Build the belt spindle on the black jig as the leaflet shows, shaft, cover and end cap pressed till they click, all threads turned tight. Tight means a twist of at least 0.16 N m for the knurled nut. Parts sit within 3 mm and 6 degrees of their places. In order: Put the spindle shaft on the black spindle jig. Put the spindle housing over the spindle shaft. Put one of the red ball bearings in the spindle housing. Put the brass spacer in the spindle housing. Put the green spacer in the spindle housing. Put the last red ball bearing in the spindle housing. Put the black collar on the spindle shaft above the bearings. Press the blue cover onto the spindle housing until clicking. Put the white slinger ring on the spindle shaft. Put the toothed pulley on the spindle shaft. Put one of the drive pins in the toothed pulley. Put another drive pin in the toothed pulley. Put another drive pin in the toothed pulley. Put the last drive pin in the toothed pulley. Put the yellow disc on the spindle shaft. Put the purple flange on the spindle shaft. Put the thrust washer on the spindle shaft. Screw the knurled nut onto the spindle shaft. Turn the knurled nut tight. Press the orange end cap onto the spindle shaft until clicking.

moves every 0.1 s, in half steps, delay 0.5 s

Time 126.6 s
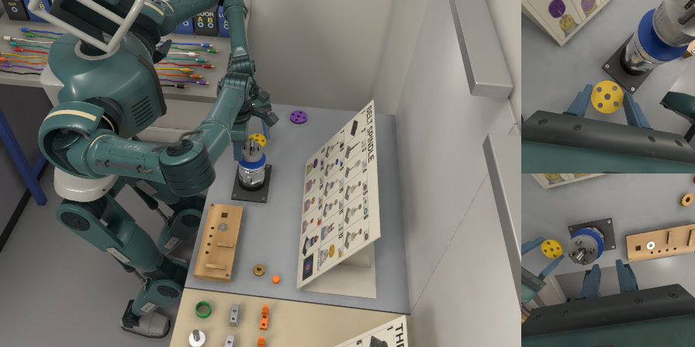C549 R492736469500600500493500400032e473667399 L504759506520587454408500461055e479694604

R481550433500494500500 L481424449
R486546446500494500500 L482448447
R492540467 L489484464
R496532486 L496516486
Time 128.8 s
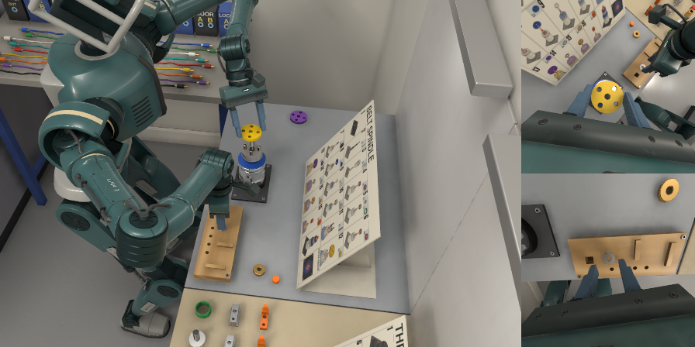C549 R482763438500600500505500400037e454684372 L500726480519587454408500462055e492675580

L500528500
L500526500
L500520500
L500522500
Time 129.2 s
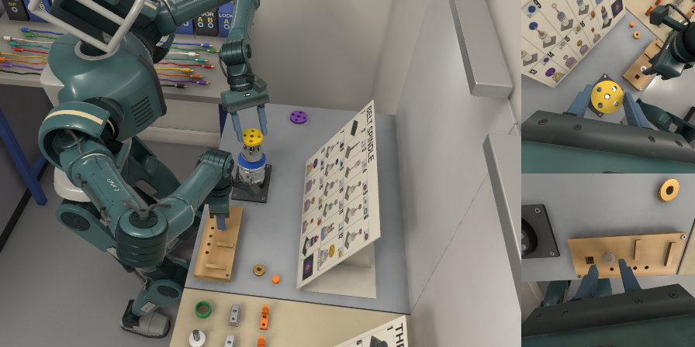C549 R482763438500600500505500400037e454684372 L501729478519587454408500462055e493676579

L500524500
L499516502
L499506502
hold
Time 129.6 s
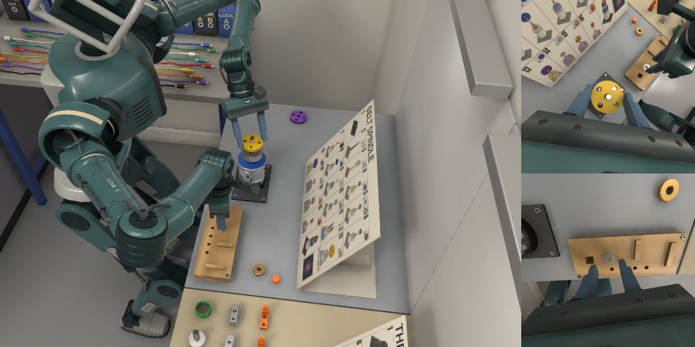C549 R482762438500600500505500400037e454684372 L501735478519587454408500462055e494678578

hold
L500500500500500500511
hold
hold
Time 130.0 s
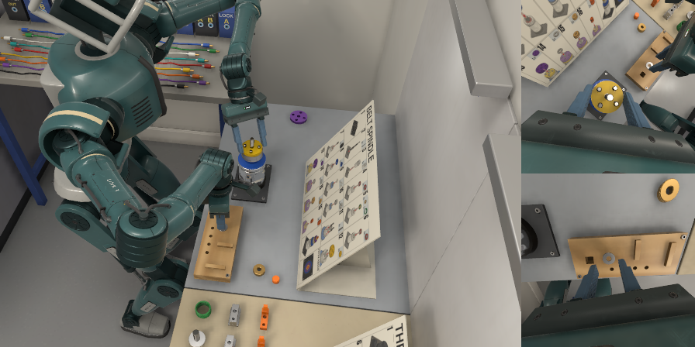C549 R482763438500600500505500400037e454684372 L501739478519587454408500462055e495681578

hold
L497492503
L495476509
L491470529
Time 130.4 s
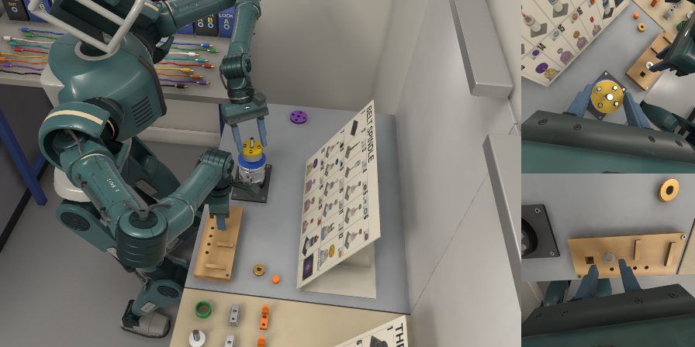C549 R482763438500600500505500400037e454684372 L501739478519587454408500462060e495681578

L488480559
L499498584
L520516592e445520587
L540532585e447526576
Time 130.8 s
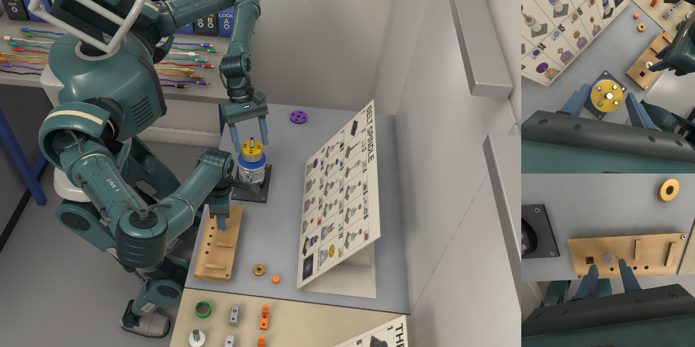C549 R482763438500600500505500400037e454684372 L500738479519587454408500462066e494680579

L554540579e452530561
L562544575502500501503e459528547
L563544574
L562544572
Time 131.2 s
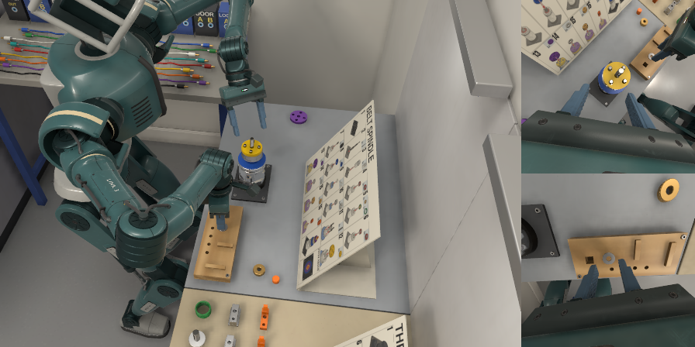C549 R482762438500600500505500400037e454684372 L500735493520586453408500462066e488680591

L562544575
L559542575
L559540578
L558540580
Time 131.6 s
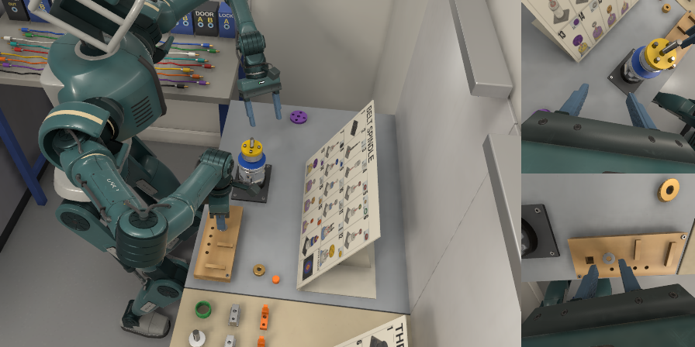C549 R482763438500600500505500400037e454684372 L512743509519586453408500462069e477686605

L554538581
L549536577
L543532572
L531530553e499504502
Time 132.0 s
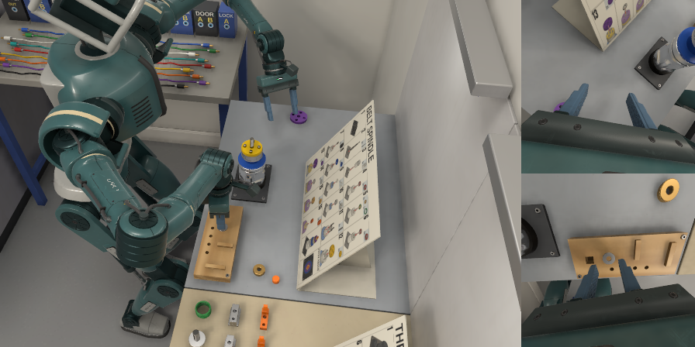C549 R482762438500600500505500400037e454684372 L525752525519586453408500462069e471691610

L516532527
L505526507
L502514501502498501500
hold
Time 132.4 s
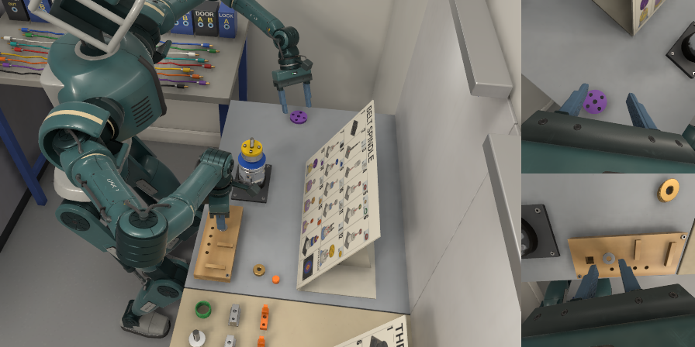C549 R482762438500600500505500400037e454684372 L536760542519586453408500462069e468695613

L500498500
hold
hold
hold
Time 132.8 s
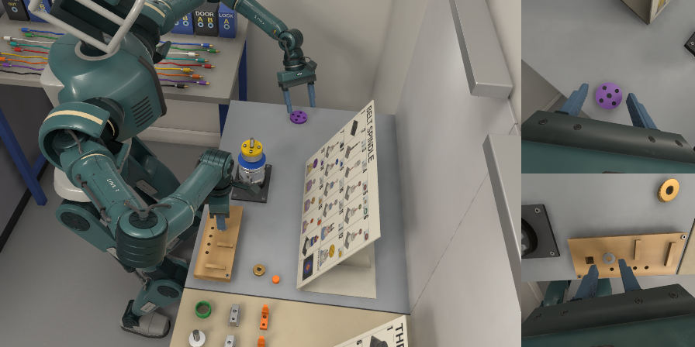C549 R482763438500600500505500400037e454684372 L539766548519586454408500462069e468697612

L494516495
L489532491
L492536493
L497530497
L500518500
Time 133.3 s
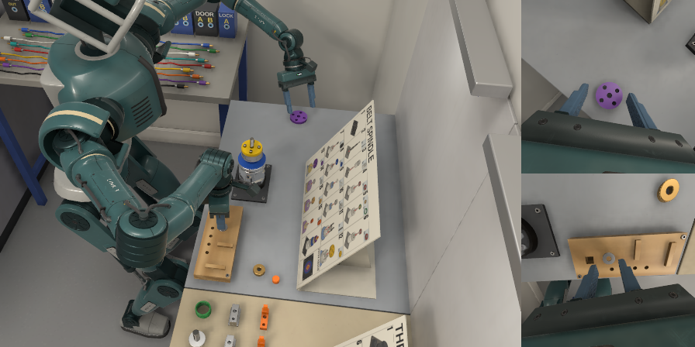C549 R482762438500600500505500400037e454684372 L539766548519587454408500461069e468697612

L500506500
hold
L500498500500500500475
L500500500
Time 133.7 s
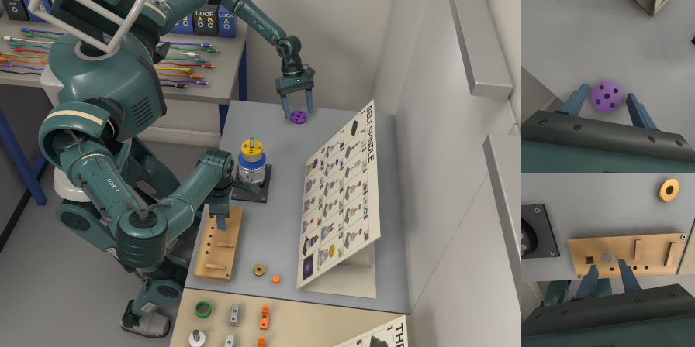C549 R482763438500600500505500400037e454684372 L538772547519587454408500461069e469698612

hold
hold
hold
hold
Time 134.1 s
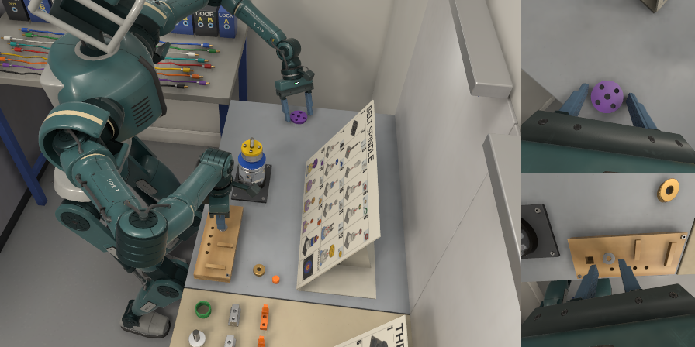C549 R482763438500600500505500400037e454684372 L538774547519587454408500461068e469699611

hold
hold
L501502498
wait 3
L497484495
L492466488500498500500
L479454469498496499500
L465452449498494499500
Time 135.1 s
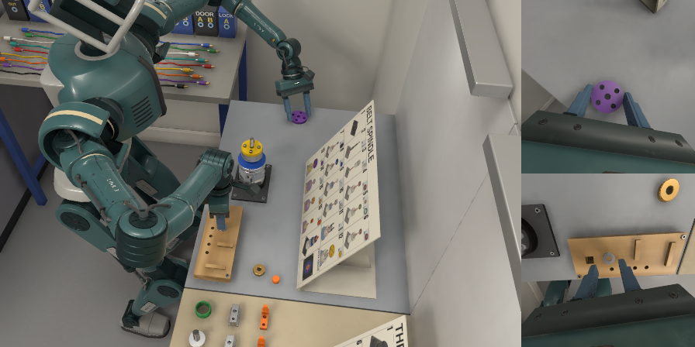C549 R482762438500600500505500400037e454684372 L538773546519587454408500461055e469699611

L456448435500490500500
L451444428500490500500
Re500500500 L450444427500490500500e512474492
L448444426500490500500e519474487
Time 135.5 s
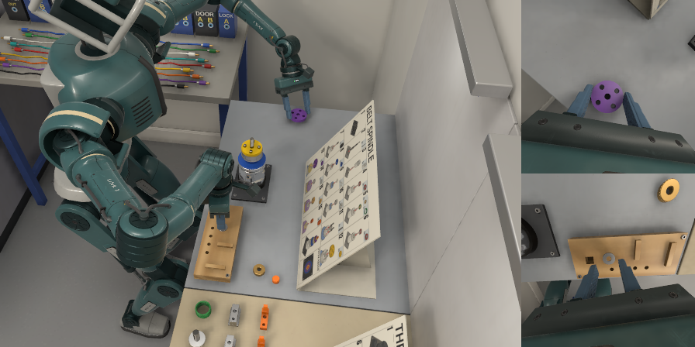C549 R482763438500600500505500400037e454684372 L537769544520587454408500460055e469698612

L448446426500490500500e526476480
L448448426499490502500e532474472
L448448426499488502500
L451444425500488500500
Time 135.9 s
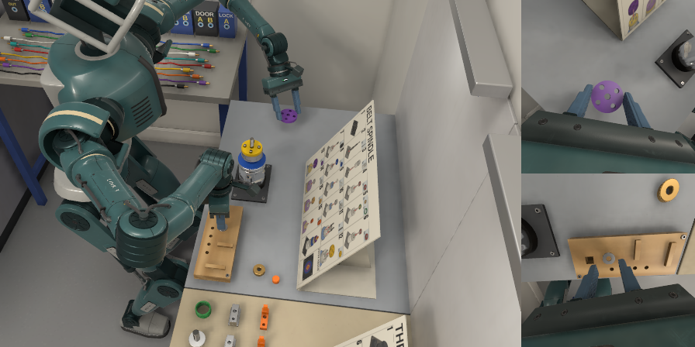C549 R482763438500600500505500400037e454684372 L527758530523587456411500454055e468694613

L450444427500490500500
L450442427499490502500
L451440428497490500500e541450435
L453440430498490499500
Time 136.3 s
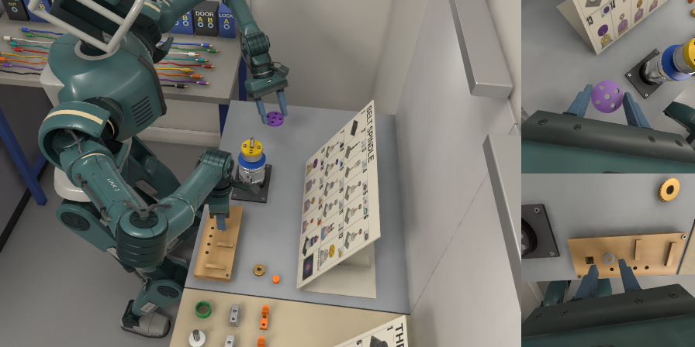C549 R482763438500600500505500400037e454684372 L516746515526587458415500447055e473689608

L456444438500490500500
L462456449499492502500
L476486466
L492514485500498500500
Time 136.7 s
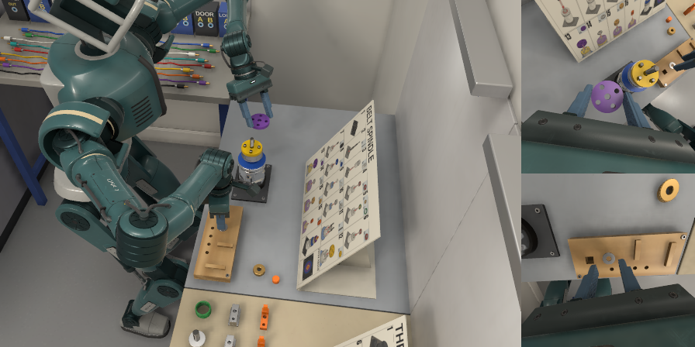C549 R482763438500600500505500400037e454684372 L505734499529587460419500441055e483682598

L498516496
hold
hold
hold
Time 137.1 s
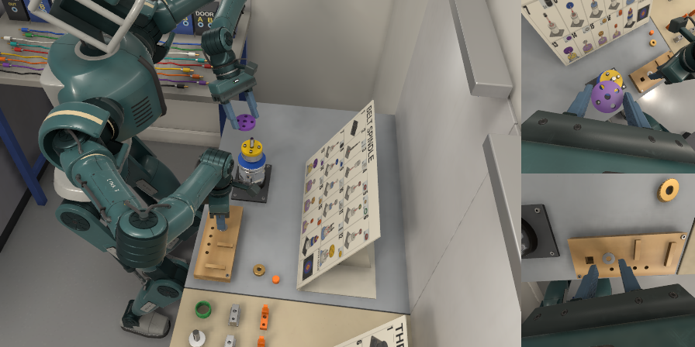C549 R482763438500600500505500400037e454684372 L496724487532586462423500436055e490671583

hold
hold
hold
L508500491
L516502482
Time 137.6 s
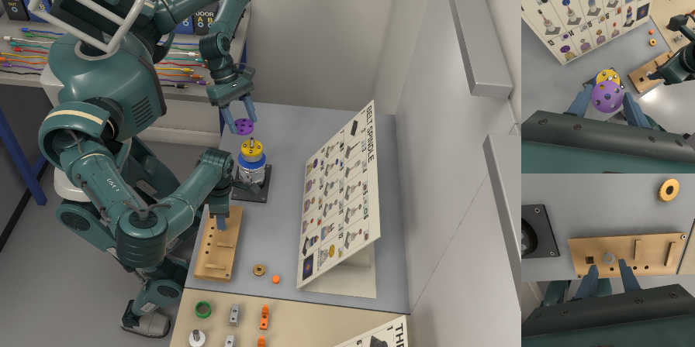C549 R482763438500600500505500400037e454684372 L495726486533587462424500435055e491671580

L520502475
L522502474
L520500477
L514502483
L508506491
L501514498e501500496
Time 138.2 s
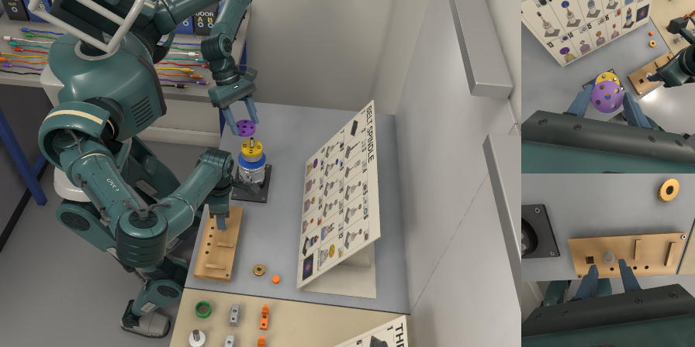C549 R482762438500600500505500400037e454684372 L497726484532587462424500435055e492671578

L500518500
L498520499
L499526502
L500530500
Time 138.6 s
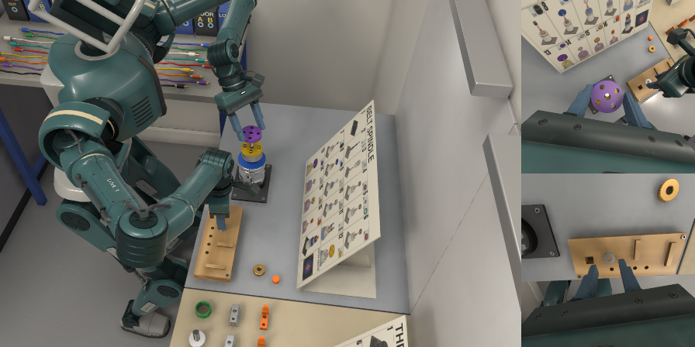C549 R482763438500600500505500400037e454684372 L501727479532587462424500435055e494672574

L500530500
L498528499
L500516500
hold
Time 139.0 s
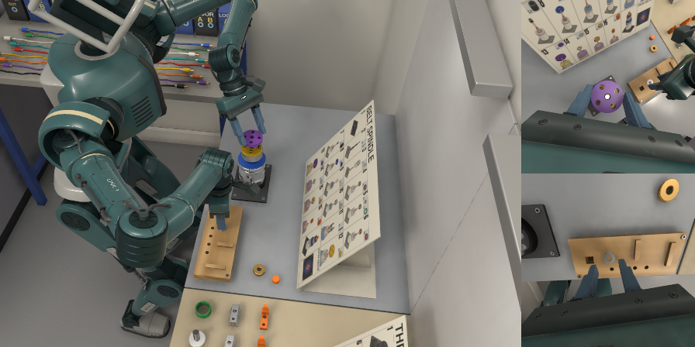C549 R482762438500600500505500400037e454684372 L501730479533587462424500435055e495673573

hold
R503518500
R504534498e509512505
R504538498e512508508
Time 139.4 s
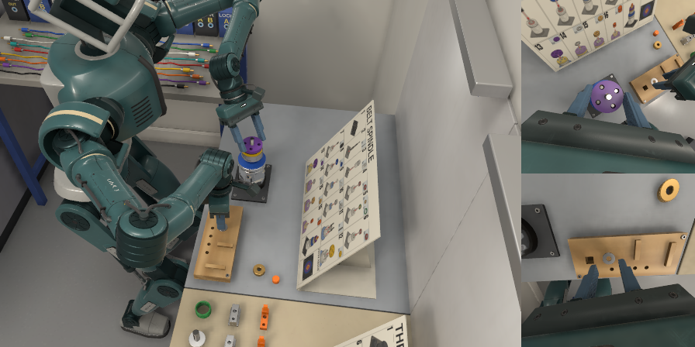C549 R482763438500600500505500400037e454684372 L501737479533587462424500435055e496677573

R504530498e507510504
R501516498
R500506500
hold
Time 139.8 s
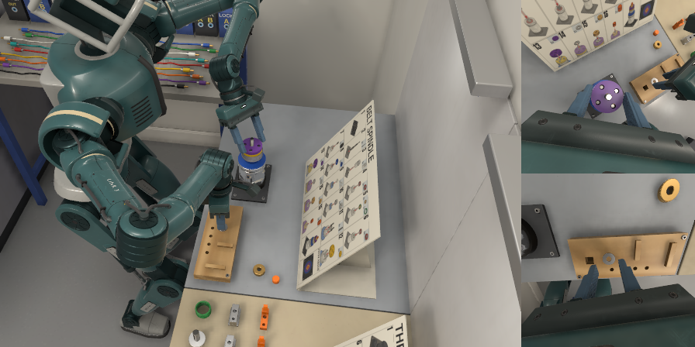C549 R483764438500600500505500400037e455685372 L501737479533586462424500435055e496677573

R500502500500500500477 L500504500500500500511
hold
hold
L500498500
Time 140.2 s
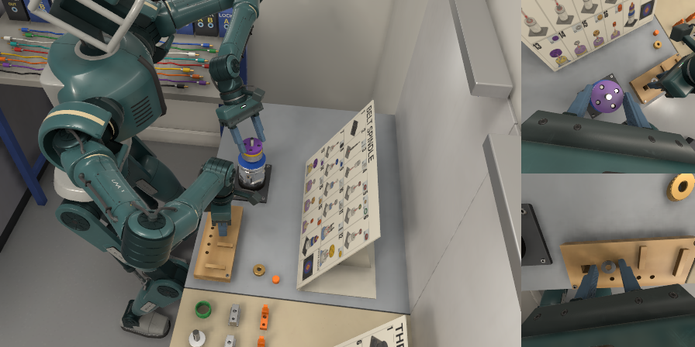C549 R483770437500600500505500400037e456687373 L501737479533586462424500435055e496677573

hold
hold
hold
hold
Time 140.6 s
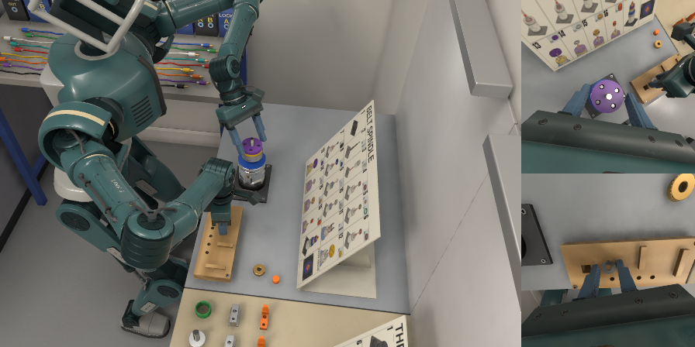C549 R483770438501600500505500400025e456687373 L501737479533586462424500435066e496677573

hold
L503500500
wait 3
R500486503 L500482506502502501500
R502466507500498500500 L501464517
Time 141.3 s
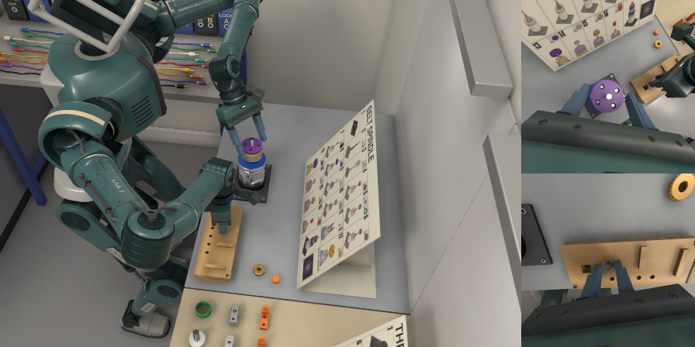C549 R483770438501600500505500400024e456687373 L501737479533586462424500435066e496677573

R506448527500492500500 L506456542503506503500
R513440546499488502500 L509460569506510505500
R517434560499486502500 L510464589509512508500e452490583
R520428565500484500500 L511470597512514508500e446494583
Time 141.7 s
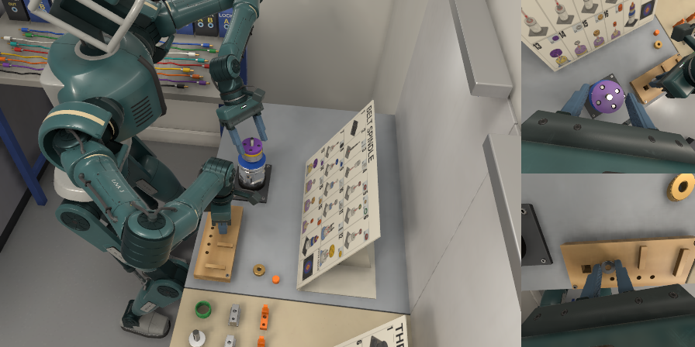C549 R483770438500600500505500400024e456687373 L501737479532587462424500436066e496677573

R517426565500484500500 L510482599510514506500
R519426567500484500500 L511496603510514506500
R520426568500484500500e531456556 L511514603510514506500
R520428568502482501500e527458558 L511526600510512506500
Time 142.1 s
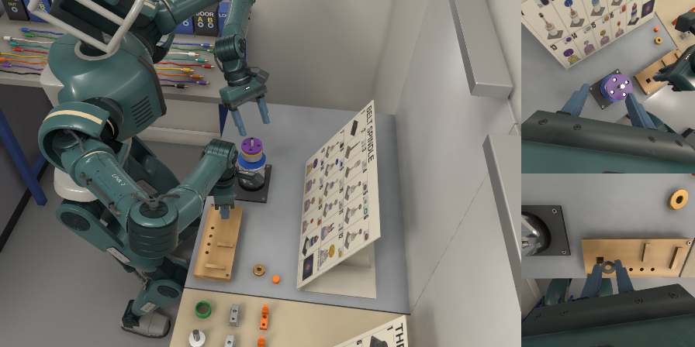C549 R485758445500600500511500401024e459682376 L503728490528589463420500440066e491674583

R523430568502484501500 L510530599513512506500
R527434569500484500500 L511528600512512505500
R531448562500486500500 L511522591509512505500
R531466553500488500500 L510516580509510505500
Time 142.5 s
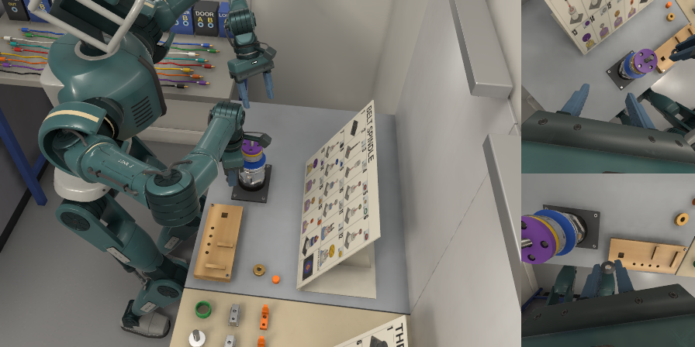C549 R489742459500600499523499403024e467674387 L505725511520592467414500448066e479676601

R519496530501492498500 L507510559507508504500
R508518509 L504508541506504502500
R501518498 L501504520
R501508498
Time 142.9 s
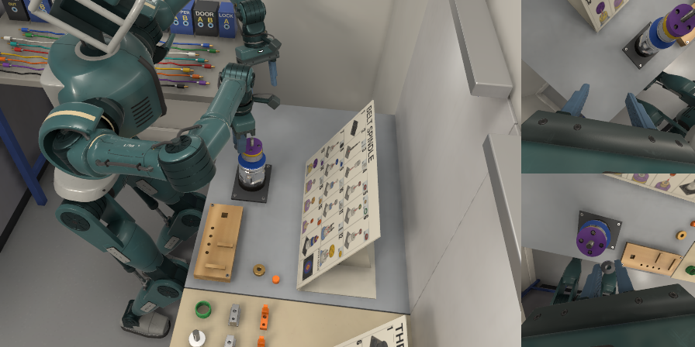C549 R494728474500600500535500406024e473666400 L507731532514595472410500456066e466683613

R500502500
hold
hold
L500500500500502500500
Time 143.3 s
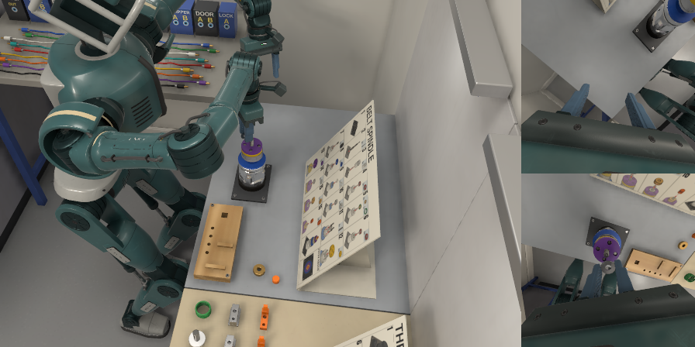C549 R497727479500600500539500408024e476665407 L509733544510596476408500461066e459687617

hold
hold
R510500504
R518502507
R518502507
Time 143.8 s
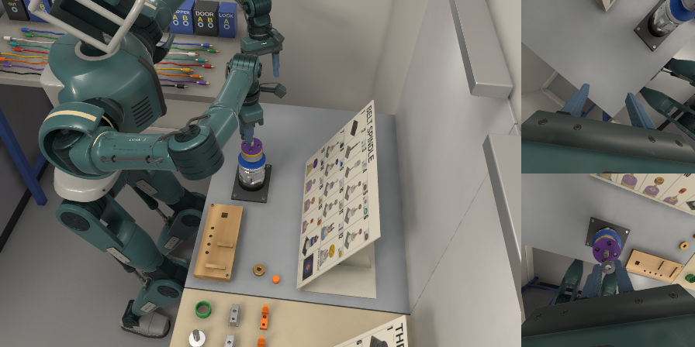C549 R497728479500600500539500408024e476666407 L509733544510597476408500461066e459687618

R515502507
R509506502
R503512500
R500514500
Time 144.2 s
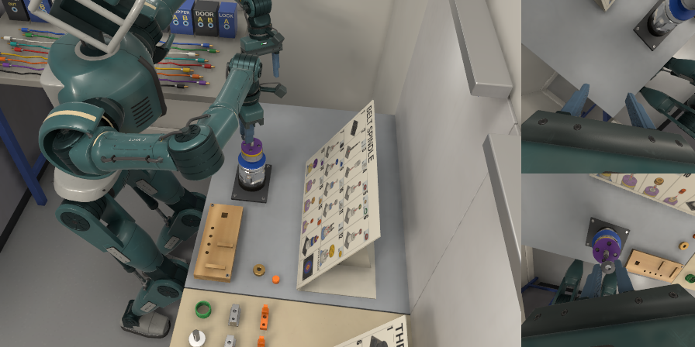C549 R498728479500600500539500408024e477666407 L509733544510597476408500462066e459687618

R500516500
R500520500
R500524500
R499526502
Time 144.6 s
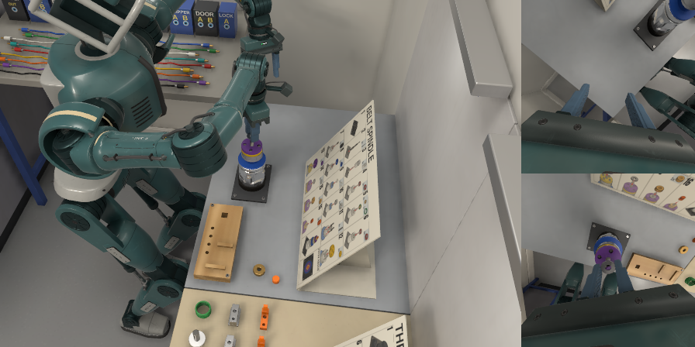C549 R501728481500600500539500408024e478667409 L509733544510597476408500462066e459687618

R499522502
R500512500
hold
hold
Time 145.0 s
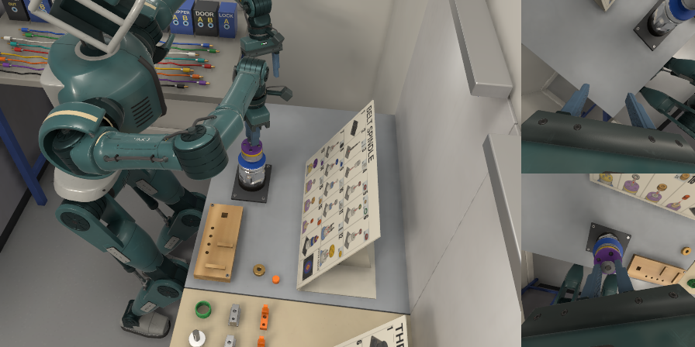C549 R501732481500600500539500408024e478668409 L509733544510597476408500462066e459687618

hold
hold
R500502500499500502512
hold
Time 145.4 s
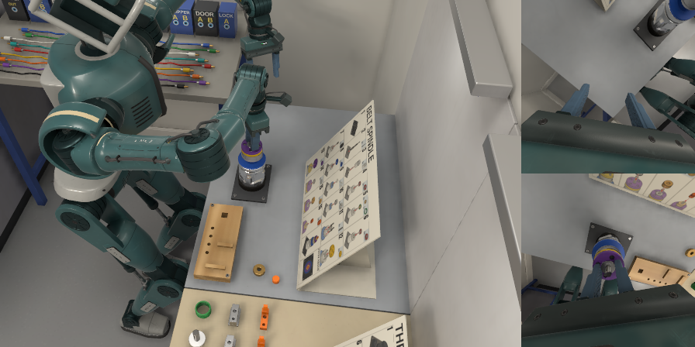C549 R501736481500600500539500408024e479670409 L509733544510597476408500462066e459687618

R500502500500500500500
hold
R497494495
R492478488
R481470467
R466478439
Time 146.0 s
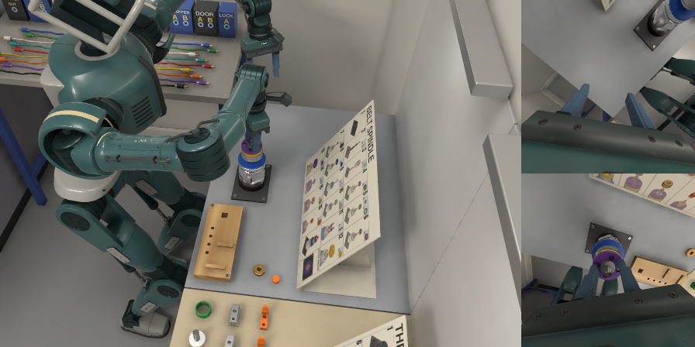C549 R501736481500600500539500408036e479670409 L509733544510597476408500462066e459687618

R466500414e456496419
R479520402
R498538402499500502503
R516550405
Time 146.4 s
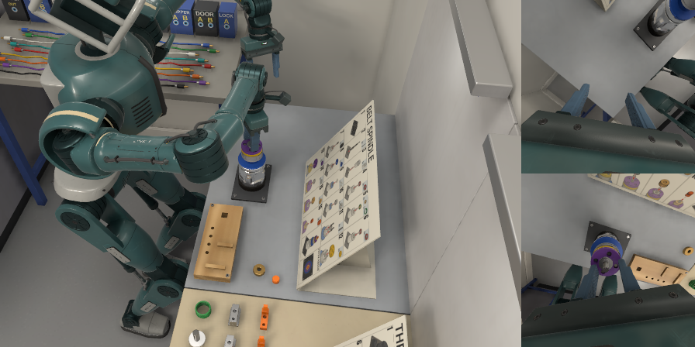C549 R500733479500600500539500408036e478670408 L509733544510597476408500462066e459687618

R526556409
R529560412500500500500
R529558412500500500503
R526558409e462528462
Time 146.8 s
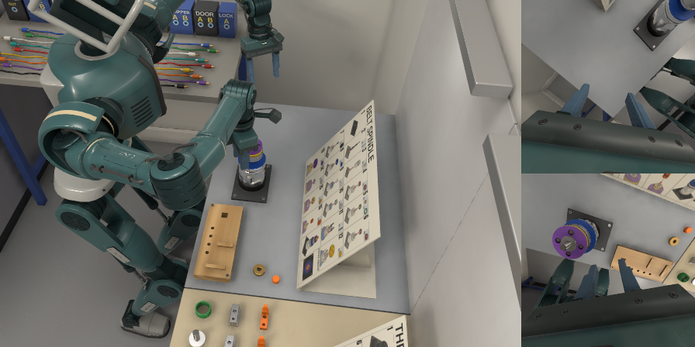C549 R494734460501600500539500408036e470669392 L509733544510597476408500462066e459687618

R522554405
R518550404
R513548406
R511542414
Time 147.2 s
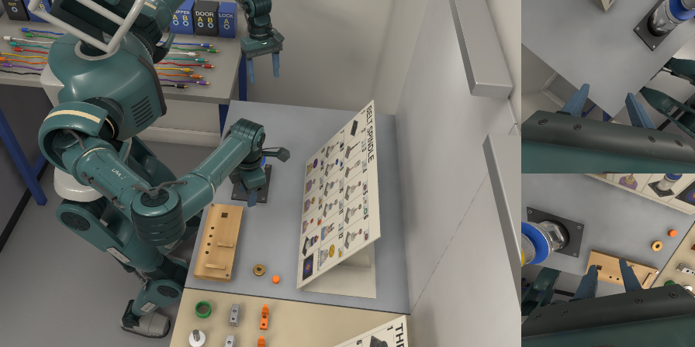C549 R500747441500600500539500408042e461678379 L509733544510597476408500462066e459687618

R507538434
R503538466
R501530487
hold
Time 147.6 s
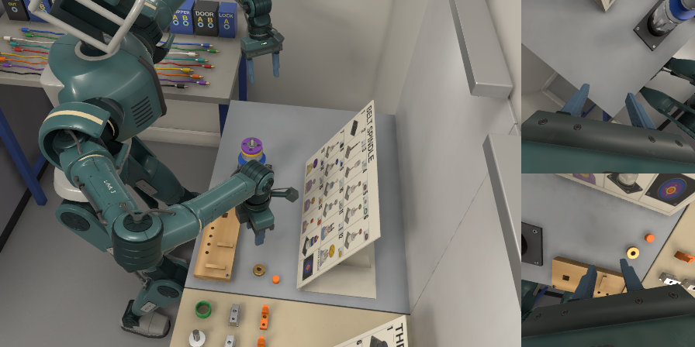C549 R505758420500600500539500408042e453684371 L509733544510597476408500462066e459687618

R500502500
hold
hold
hold
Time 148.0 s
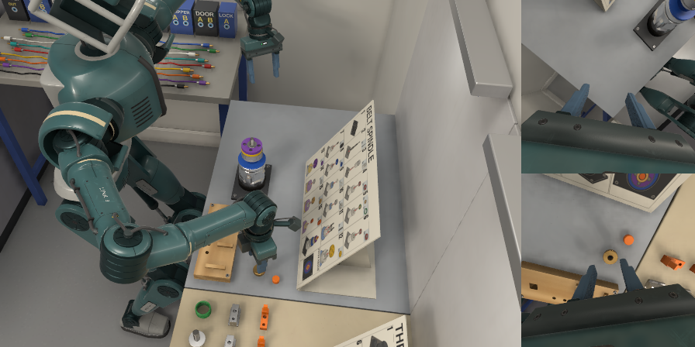C549 R506767409500600500539500408042e447689367 L509733544510597476408500462066e459687618

R506516500
R510532498
R508536497
R504530498e507506504
R500516500e507502504
Re502498501
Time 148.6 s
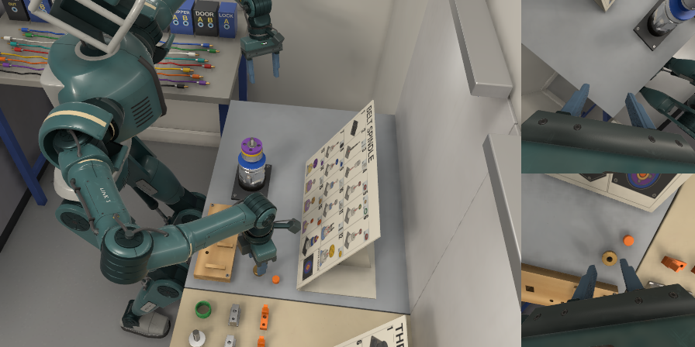C549 R506767409500600500539500408042e447689367 L509733544510597476408500462066e459687618

R500500500
R500500500500502500476
R500498500
hold
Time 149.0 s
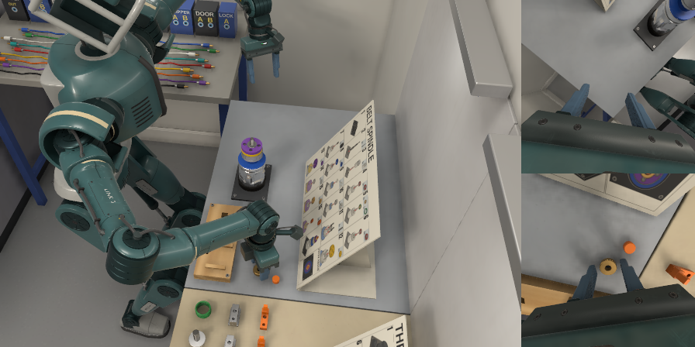C549 R507774408500600500539500408042e450692368 L509733544510597476408500462066e459687618

hold
hold
hold
hold
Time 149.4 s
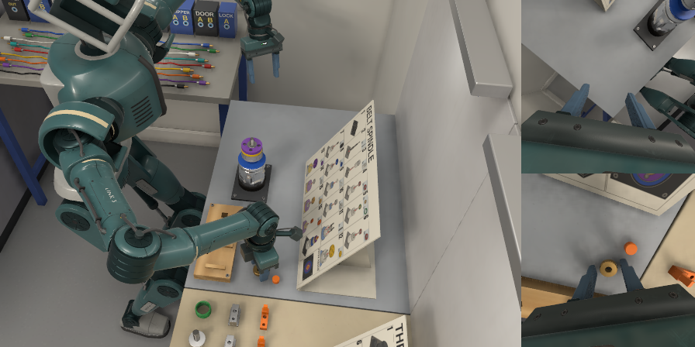C549 R507775408500600500539500408042e450691368 L509733544510597476408500462066e459687618

hold
R500484503500498500500
R501466511500494500500
R498454536500484500500
R494452559500474500500
R492450573500468500500
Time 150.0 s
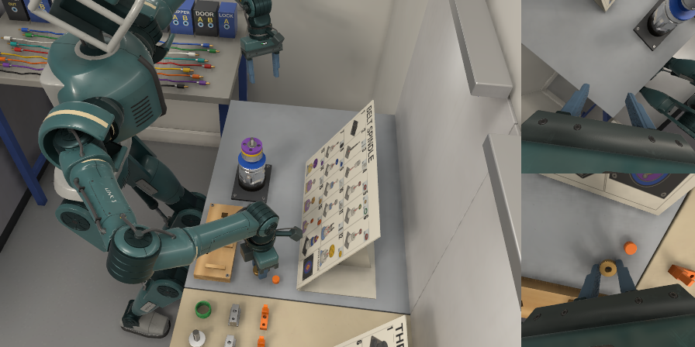C549 R507775408500600500538500408028e450691368 L509733544510597476408500462066e459687618

R493444578502466501500
R491446580502464501500e536468532
R492446583500464500500
R490448584500464500500
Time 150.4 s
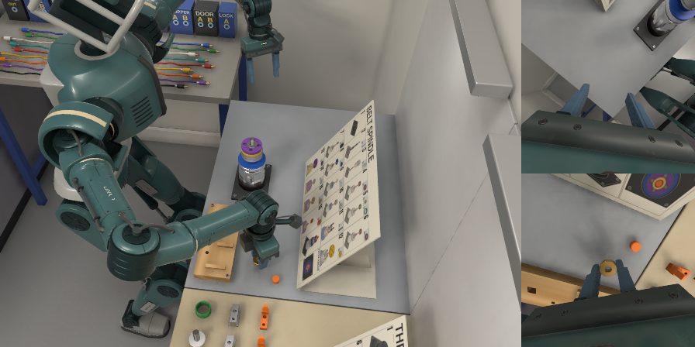C549 R507767413500600500546499411028e450689369 L509733544510597476408500462066e459687618

R492448586502464501500
R492448583502464501500
R492444583500464500500
R493442581500464500500
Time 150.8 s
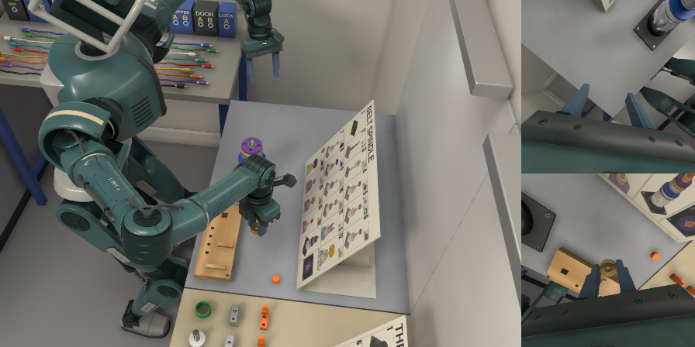C549 R505756430500600500567500426028e456684373 L509733544510597476408500462066e459687618

R494440580500464500500
R494440577500464500500
R495440575500466500500e527466561
R496446568502470501500e519468554
